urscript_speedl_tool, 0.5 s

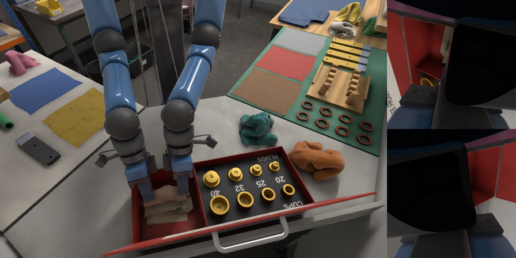R -136 559 226, 15 90 -40, 18 -42 -89, 3. L -40 558 243, 2 91 -42, -18 42 89, 4. Base. Camera 625, -1 77 64, 100 2 0

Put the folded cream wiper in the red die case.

speedl(in_tool([-0.002, -0.030, 0.024, 0.24, -0.01, 0.02]), a=5) # right
rq_move(255) # right
speedl(in_tool([-0.002, 0.031, 0.025, -0.25, 0.01, -0.02]), a=5) # left
rq_move(255) # left
set_base([0.000, 0.000, 0.000])
